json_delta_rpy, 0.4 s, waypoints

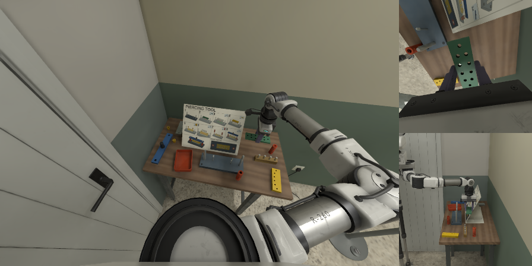R 696 -300 163, 1 -1 -100, 97 -26 1, 41. Base. Head 0 49. Camera 248 0 704, 66 0 -75, 0 -100 0

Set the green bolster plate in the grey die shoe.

{"arm": {"position": {"x": -30.3, "y": 154.7, "z": -4.4}, "rotation": {"roll": 0.3, "pitch": 0.4, "yaw": 3.4}, "grip": 0.28}}
